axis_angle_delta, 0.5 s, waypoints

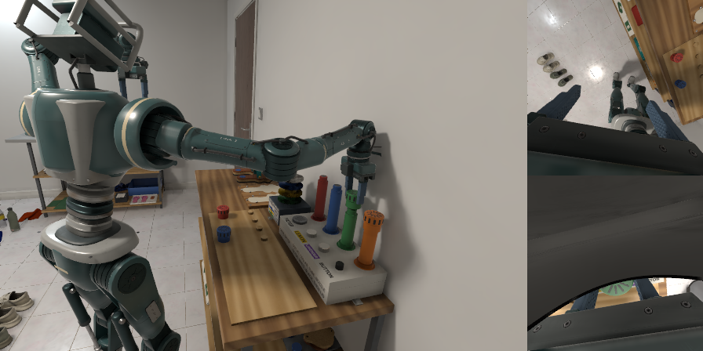R 397 -680 260, 5 -5 -100, -73 -68 0, 52. L 353 221 504, 0 0 -100, 0 -100 0, 110. Base. Camera -439 -755 583, 86 40 -32, 44 -90 5

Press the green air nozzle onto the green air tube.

right position: 0.0 0.1 -2.2; gripper: 4.1
left position: 0.0 0.0 0.0
base: 0.0 0.0 0.0
